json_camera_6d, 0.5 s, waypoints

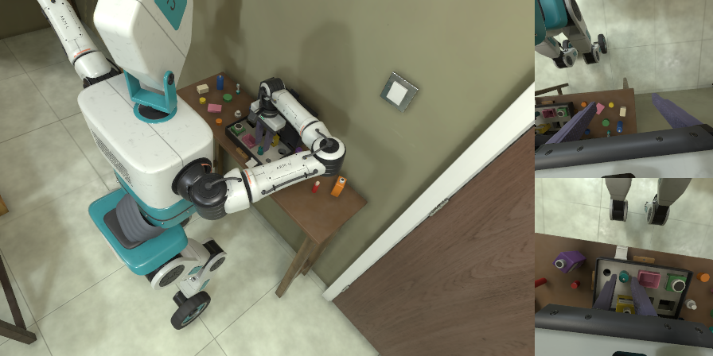R -19 -125 1198, -14 57 81, -66 -67 35, 33. L -369 -478 1161, -14 57 81, -69 -64 33, 128. Base. Camera 980, 14 -57 -81
{"right": {"position": [-0.019, -0.125, 1.198], "rotation": [-0.741, 0.482, -0.467, -0.656, -0.666, 0.355], "gripper": 0.033}, "left": {"position": [-0.369, -0.478, 1.161], "rotation": [-0.708, 0.516, -0.483, -0.693, -0.640, 0.332], "gripper": 0.128}, "base": [0.000, 0.000, 0.000]}

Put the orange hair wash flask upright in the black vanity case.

{"right": {"position": [0.012, -0.127, 1.173], "rotation": [-0.745, 0.474, -0.470, -0.651, -0.669, 0.358], "gripper": 0.056}, "left": {"position": [-0.369, -0.478, 1.161], "rotation": [-0.708, 0.515, -0.483, -0.692, -0.641, 0.332], "gripper": 0.128}, "base": [0.000, 0.000, 0.000]}
